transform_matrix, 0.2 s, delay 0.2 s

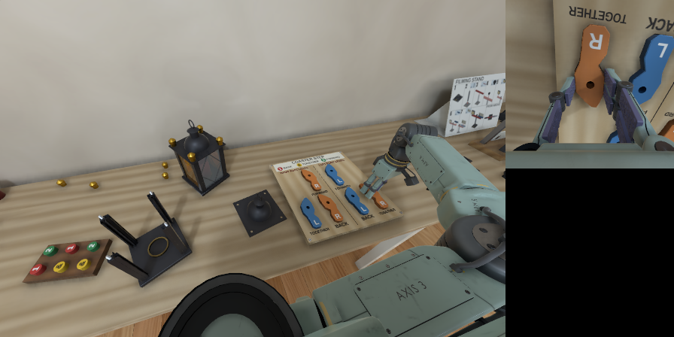R 513 -577 41, 0 0 -100, -12 99 0, 43. Base. Camera 235 -22 570, 68 -19 -71, -27 -96 0
matrix: -0.992 -0.123 0.003 0.513 -0.123 0.992 0.004 -0.577 -0.004 0.004 -1.000 0.041; gripper: 0.043
base: 0.000 0.000 0.000

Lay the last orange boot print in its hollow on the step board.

matrix: -0.992 -0.123 0.005 0.514 -0.123 0.992 0.004 -0.577 -0.005 0.003 -1.000 0.037; gripper: 0.032
